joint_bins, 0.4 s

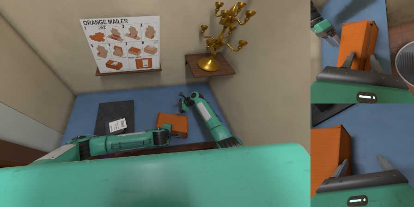R joints 20 18 -16 66 64 -78 -79, 590 -197 907, 2 66 -75, 98 -16 -11, 90. L joints 32 14 -88 101 5 -61 -15, 400 -136 959, 43 -45 -79, -81 19 -55, 51. Torso joints 924. Base. Head -5 56. Camera 126 -7 1703, 56 -5 -83, -8 -100 0

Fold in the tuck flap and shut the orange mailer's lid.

128 128 128 129 128 128 129 208 141 104 136 103 197 74 117 117 128 128 128 128 128 128
